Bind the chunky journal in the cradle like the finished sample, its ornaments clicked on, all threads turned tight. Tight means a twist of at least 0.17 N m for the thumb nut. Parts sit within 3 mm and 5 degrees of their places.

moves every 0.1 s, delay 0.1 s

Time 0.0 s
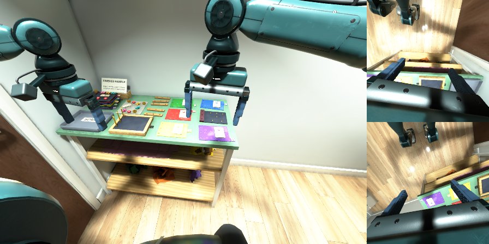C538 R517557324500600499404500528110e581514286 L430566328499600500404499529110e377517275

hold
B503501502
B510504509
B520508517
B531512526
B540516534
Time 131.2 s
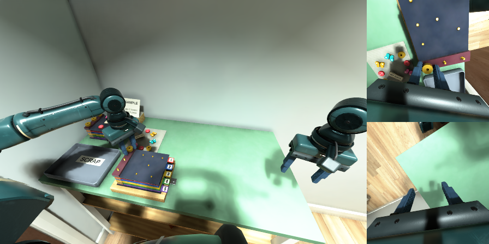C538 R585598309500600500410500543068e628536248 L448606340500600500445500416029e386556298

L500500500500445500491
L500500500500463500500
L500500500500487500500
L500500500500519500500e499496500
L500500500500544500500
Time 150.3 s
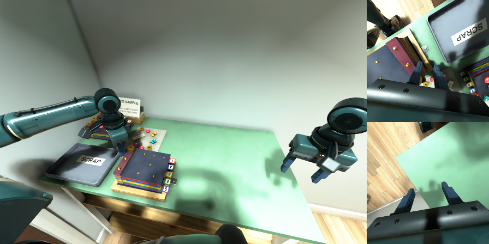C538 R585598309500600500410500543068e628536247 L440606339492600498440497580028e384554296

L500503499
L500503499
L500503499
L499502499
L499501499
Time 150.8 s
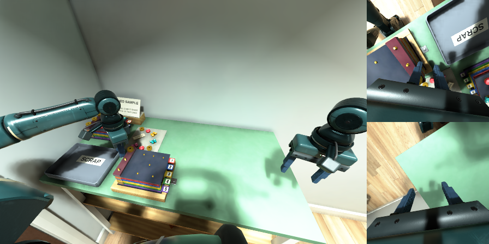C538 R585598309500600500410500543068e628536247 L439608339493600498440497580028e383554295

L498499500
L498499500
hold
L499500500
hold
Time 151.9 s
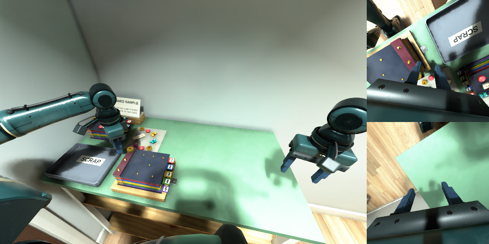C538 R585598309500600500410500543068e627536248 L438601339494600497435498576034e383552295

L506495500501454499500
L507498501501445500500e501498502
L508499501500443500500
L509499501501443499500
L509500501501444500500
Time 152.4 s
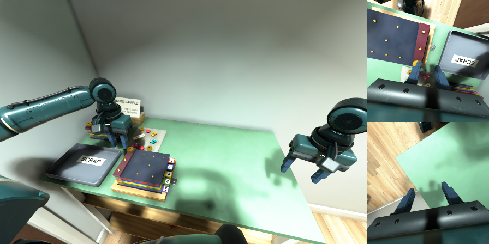C538 R585598309500600500410500543068e627536248 L442599339499600495400499498034e384552296

L508500501501444500500
L508499502501443501500
L508499502501443501500
L509499502501444502500
L508499501501444502500e504500505
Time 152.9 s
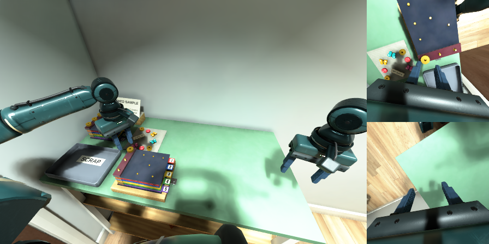C538 R585598309500600500410500543068e628536248 L446598340503600498442500419034e385553297

L507500501500447502500e503498505
L504500501500466501500e502500503
hold
hold
hold
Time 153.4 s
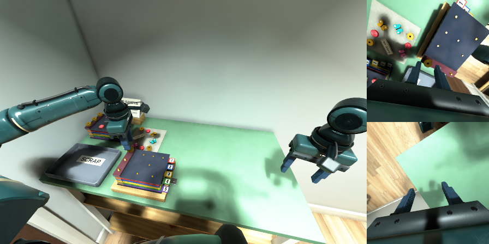C538 R585598309500600500410500543068e627536248 L449598341501600500509500400034e386554299

L499508499500500501500
L499516499
L499518499500500501500
L499514500
L500509500
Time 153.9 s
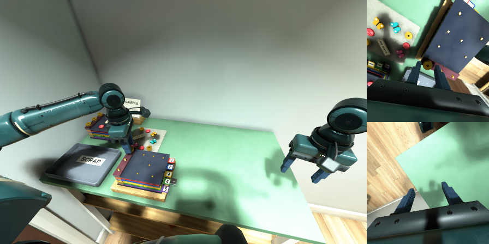C538 R585598309500600500410500543068e628536248 L449604340500600500509500400034e386555299

hold
hold
L500499500500500500477
hold
L500500500
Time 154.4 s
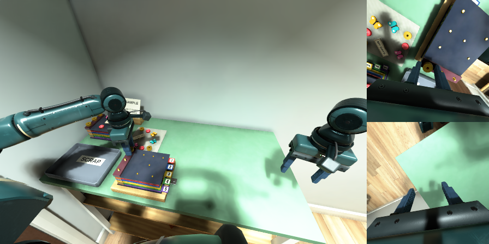C538 R585598309500600500410500543068e628536248 L449605340500600500509500400029e386556299

hold
hold
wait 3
L500500500500519500500
L500500500500539500500
L500500500500548500500
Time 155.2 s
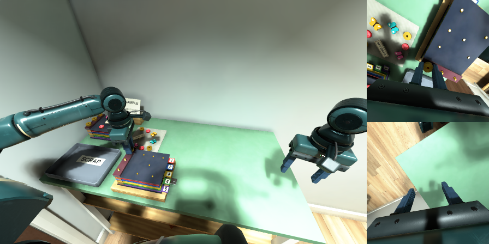C538 R585598309500600500410500543068e627536248 L449605340500600500499500400022e386556299

L500500500500548499500
L500500500500548499500
L500500500500548499500
L500500500500547500500e499496500
L500500500500547500500
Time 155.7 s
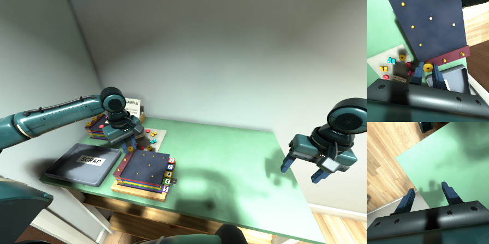C538 R585598309500600500410500543068e627536248 L449605340500600500417500444022e386555299

L500500500500543500500
L500500500500540500500
L500500500500539499500
L500500500500538499500
L500500500500537500500
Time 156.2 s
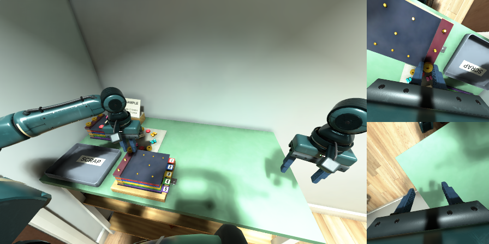C538 R585598309500600500410500543068e627536248 L449605340500600501401500517022e386555299

L500500500500538500500
L500500500499538500500
L500500500499538500500
L500500500500537499500
L500500500500538499500
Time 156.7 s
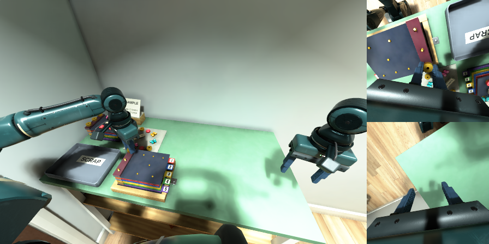C538 R585598309500600500410500543068e627536248 L449605340500600500430500571022e386555299

L500500500500538499500e498496499
L500500500500538500500
L500500500500537500500
L500500500500538500500
L500500500500538500500
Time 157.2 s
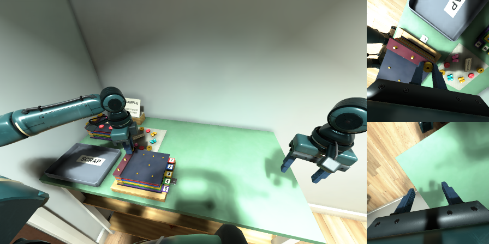C538 R585597309500600500410500543068e628536248 L449605340500600501492499600022e386554299

L500500500500538500500
L500500500500538500500
L500500500499538500500
L500500500499537500500
L500500500500538500500
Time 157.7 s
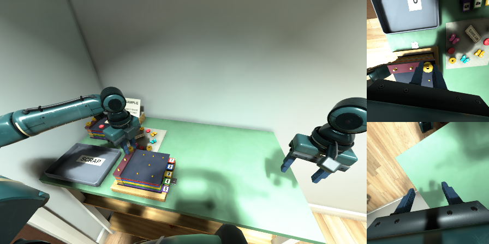C538 R585597309500600500410500543068e628536248 L449605340500600500563500577022e386554299

L500500500500538500500
L500500500500538499500e500496500
L500500500500538499500
L500500500500538500500
L500500500500537500500
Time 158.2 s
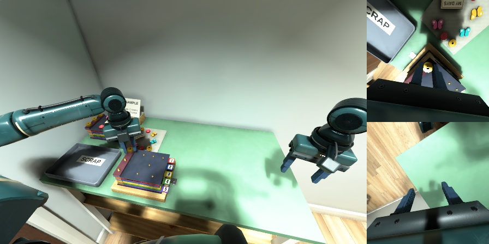C538 R585598309500600500410500543068e627536248 L449606340500600500598500519022e386553299

L500500500500535500500
L500500500500523500500
hold
hold
hold
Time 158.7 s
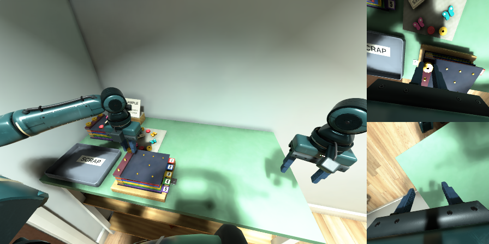C538 R585598309500600500410500543068e628536248 L449606340500600501598500478022e386554299

L500500500500498500510
L500500500500492500507
L500500500500473500500
L500500500500454500500
L500500500500445500500
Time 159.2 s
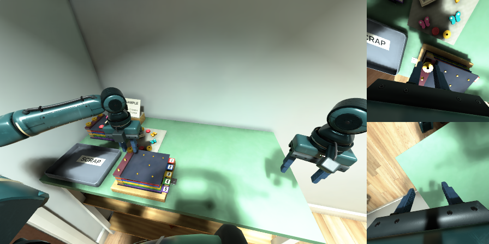C538 R585598309500600500410500543068e628536248 L449606340500600500599500515029e386554299

L500500500500443500500e501498501
L500500500500443500500
L500499500500443500500
L500500499500443500500
L500500500500443501500
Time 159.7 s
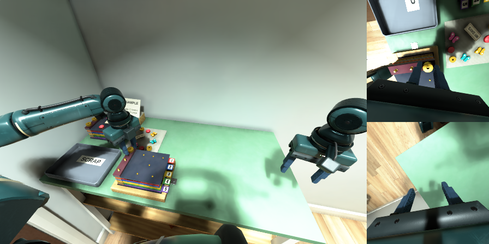C538 R585598309500600500410500543068e628536248 L449605340501600501537499593029e386554299

L500500500499443501500
L500500500500443500500
L500500500500443500500e500499500
L500500500500443500500
L500500500500443500500
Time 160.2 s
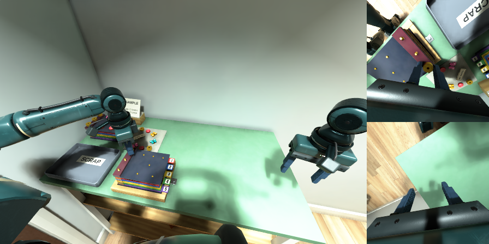C538 R585598309500600500410500543068e628536248 L449605340500600500447500585029e386555299

L500500500500444501500
L500500500500443501500
L500501500500443500500e500499500
L500500500500443500500
L500499500500442500500
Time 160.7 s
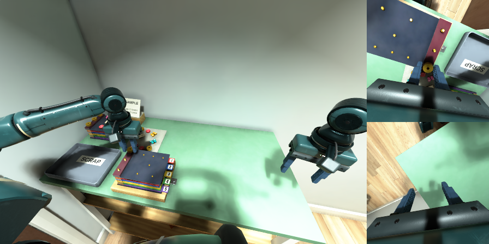C538 R585598309500600500410500543068e627536248 L449605340500600500400500497029e386555299

L500500500500443500500
L500501500500444501500
L500500500500443501500
L500500500500446500500e500499500
L499500500500462500500
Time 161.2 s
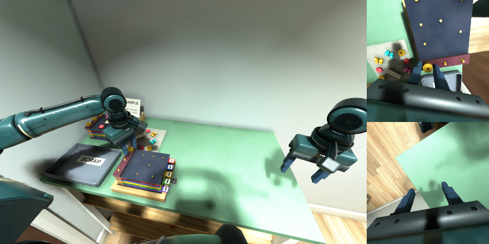C538 R585598309500600500410500543068e627536248 L449605340500600500452500412029e386556299

L499500500500480500482
L500500500500492500500
hold
L500500500500500500500
L500500500500500500500
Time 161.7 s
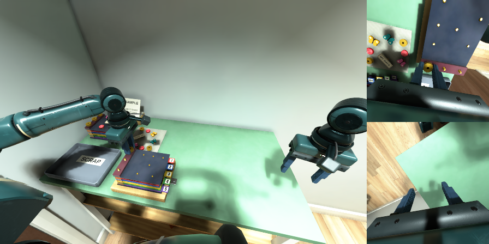C538 R585598309500600500410500543068e628536248 L448605340500600500478500402022e386555299

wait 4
L500500500500516500500
L500500500500533500500
L500500500500540500500
L500500499500540500500
L500500499500540500500
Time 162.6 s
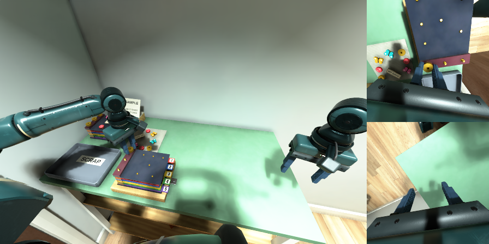C538 R585598309500600500410500543068e627536248 L448605340500600500432500426022e386556299

L500500499500540499500
L500500499500540499500
L500500499500540500500e499495500
L500500499500540500500
L500500499499538500500
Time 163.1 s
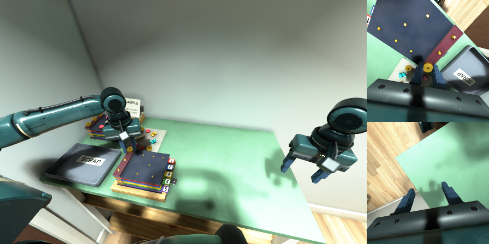C538 R585598309500600500410500543068e628536247 L449606340500600501401500483022e386555299

L500500499499529500500
L500500499500520500500
L500500499500515500500
L499500499500514500500
L500500500500497500500
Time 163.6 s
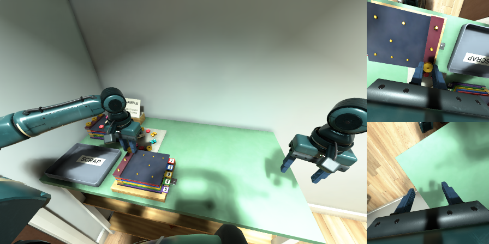C538 R585598309500600500410500543068e627536248 L449606340500600501403500526022e386555299

hold
hold
hold
hold
L500500500500519500500
L500500500500535500500
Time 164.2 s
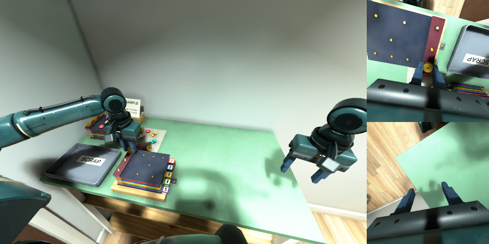C538 R585598309500600500410500543068e628536248 L449606340500600501402500522022e386555299

L500500500500527500500
L500500500500511500500
hold
hold
L500500500500515500500
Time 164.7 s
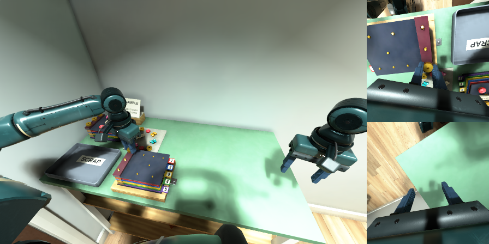C538 R585598309500600500410500543068e627536248 L449606340500600501415500553022e386555299

L500500500500527500500
L500500500500522500500
hold
hold
hold
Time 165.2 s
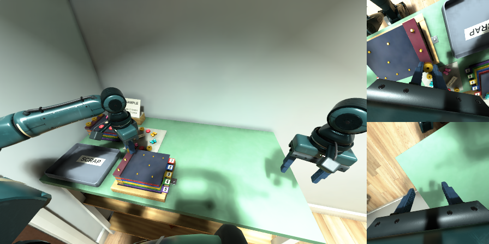C538 R585598309500600500410500543068e628536248 L449606340500600501431500572022e386555299

L500500500500501500510
L500500500500501500507
hold
hold
L500495500500500500505
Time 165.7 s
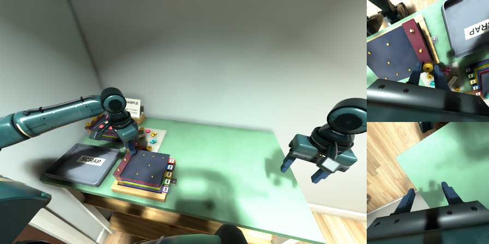C538 R585598309500600500410500543068e627536248 L449606340500600501432500573029e386555299

L501486501
L505484510500502500500
L512491525500504500500
L518503535499506500500
L520513539499508500500e529507526
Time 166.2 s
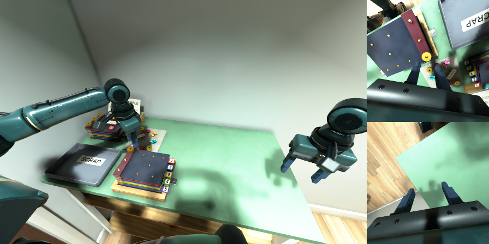C538 R585598309500600500410500543068e628536248 L453601350500600500436500577034e393556306

L517522533500508500500
L512529525501507500500
L507530516500506500500
L504523509
L502514505501502500500
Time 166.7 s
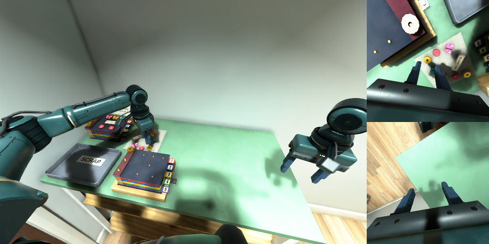C538 R585598309500600500410500543068e628536248 L459613361500600499445501583034e402560312

L501506502
hold
hold
hold
L500508499
L500517498499501500500
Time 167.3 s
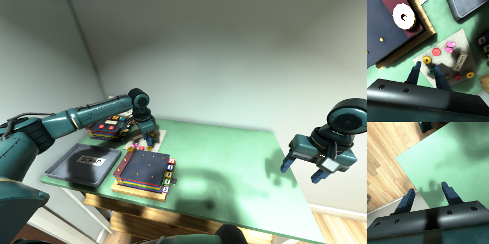C538 R585598309500600500410500543068e627536248 L460616362500600500446500584034e403562312

L501521497
L501519498500501500500
L500516499
L500513500500500500486
L500507500
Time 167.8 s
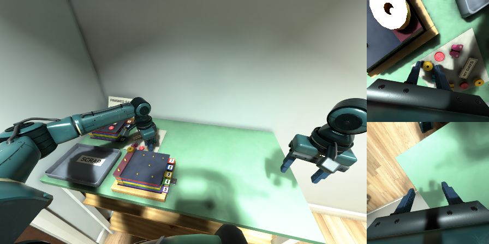C538 R585598309500600500410500543068e628536248 L460625361500600500447500585034e404565312

L500503499
hold
L500499500
L500492500500500500495
L500482500500498500500
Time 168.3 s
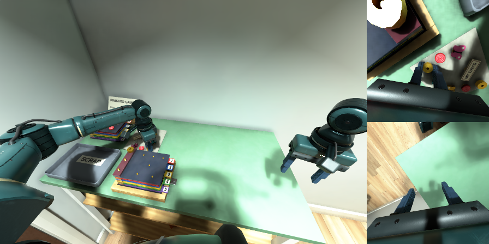C538 R585598309500600500410500543068e628536248 L460626361500600499447501585024e404566312

L500472500500484500500
L500467499500469500500e496488501
L498463495500458501500e494486500
L495461491500452501500
L491465483500449501500
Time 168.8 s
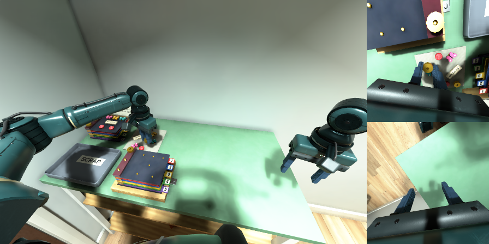C538 R585598309500600500410500543068e627536248 L459610360500600500413500550024e402561312

L487473476500449501500
L484485469500449500500
L481494465500448500500
L480499463499448500500
L481500463499449501500e473488472
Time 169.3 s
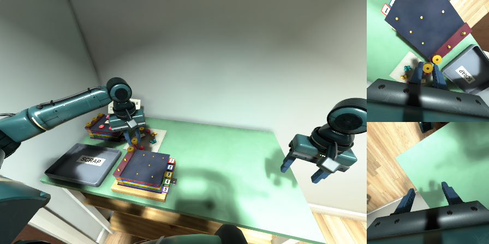C538 R585598309500600500410500543068e628536248 L451600344500600501409500459024e391557304

L481501463499449501500
L481500464500449501500
L481500465500451500500
L482500468500455500500
L486500475500464500500
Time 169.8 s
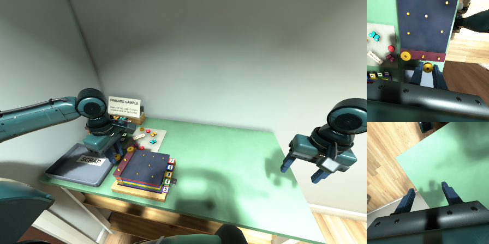C538 R585598309500600500410500543068e628536248 L441601325500600500476500403024e378550288

L491500483500476501500
L496500492499488500500
L499500497499496500500
hold
hold
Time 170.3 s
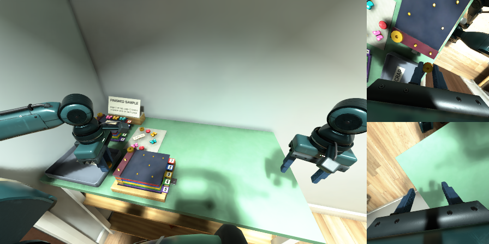C538 R585598309500600500410500543068e628536248 L438601319500600499506499400024e374545279

L509502501
L517503501
L517505501501500500500
L513507501
L507508500
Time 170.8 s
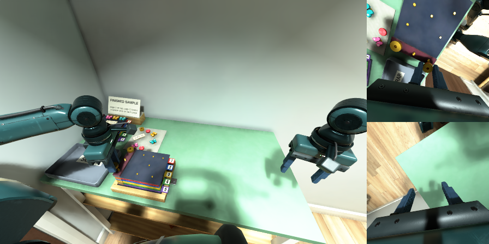C538 R585598309500600500410500543068e627536248 L444603319500600500506500400024e377549285

L503507500
L500505500
L500505500500504500500
L500503500500524500500
L500503500499546500500
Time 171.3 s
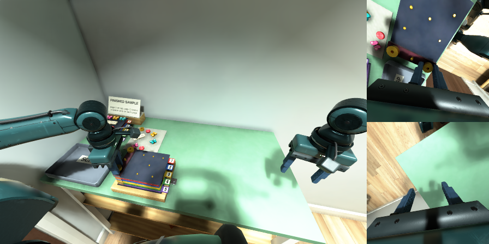C538 R585598309500600500410500543068e627536248 L445605319500600501493501400024e377550286

L500503500499557500500
L500503500500559499500
L500503500500560499500
L500503500499560500500
L500503500499559500500
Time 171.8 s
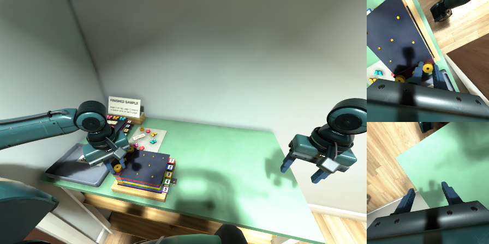C538 R585598309500600500410500543068e627536248 L445605319500600501415500448024e377550286

L500503500499560499500
L500502500500560499500
L500502500500560500500
L500502500500559500500e500497501
L500502500500559500500
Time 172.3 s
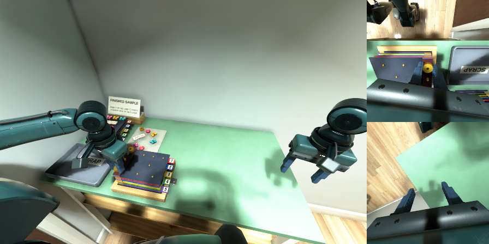C538 R585598309500600500410500543068e627536248 L444605319500600500414500551024e377550286

L500502500499560499500
L500502500499560500500
L500502500500561500500
L500502500500560499500
L500502500499560499500
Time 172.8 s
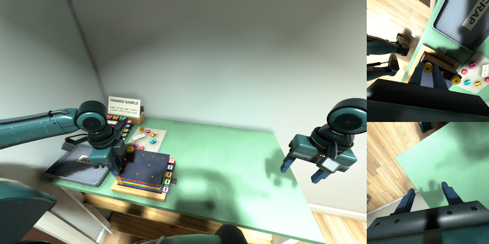C538 R585598309500600500410500543068e627536248 L444605319500600500505500600024e377550286

L500502500500560500500
L500502500500559500500
L500502500500559500500
L500502500499560500500
L500502500499560500500
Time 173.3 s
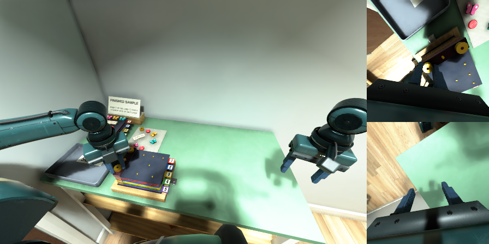C538 R585598309500600500410500543068e627536248 L444605319500600500595500533024e377550286

L500502500499560499500
L500502500500559499500
L500502500500560499500e500497500
L500502500500556500500
L500502500500536500500
